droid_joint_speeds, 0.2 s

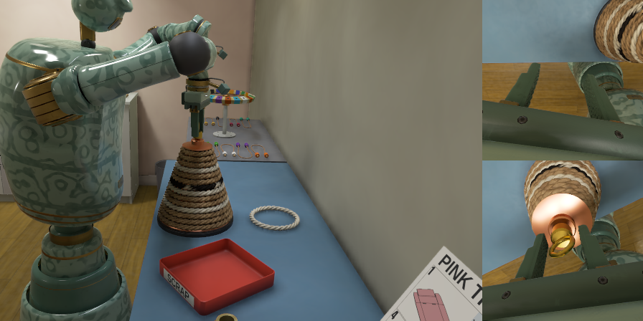R joints 120 5 -96 103 -100 98 -103, 374 45 292, 1 0 -100, -22 -98 0, 42. L joints 146 65 -112 126 159 -119 89, 357 282 369, 1 0 -100, -19 -98 0, 58. Torso joints 301. Base. Camera 438 -1167 598, 6 95 -31, 100 -4 6

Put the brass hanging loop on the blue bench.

[-0.08, 0.01, 0.06, -0.02, -0.10, 0.08, 1.96, 0.62, 0.00, 0.00, 0.00, 0.00, 0.00, 0.00, 0.00, 0.48, 0.000, 0.000, 0.000, 0.00]
